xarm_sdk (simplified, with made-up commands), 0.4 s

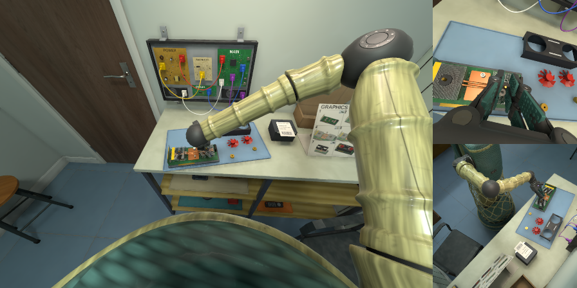R 606 228 129, 58 17 -79, 28 -96 1, 13. Camera 126 22 680, 65 18 -74, 27 -96 0
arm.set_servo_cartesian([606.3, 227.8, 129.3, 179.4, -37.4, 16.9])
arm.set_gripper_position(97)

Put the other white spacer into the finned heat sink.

arm.set_servo_cartesian([579.6, 269.9, 112.7, 179.5, -37.5, 24.7])
arm.set_gripper_position(79)
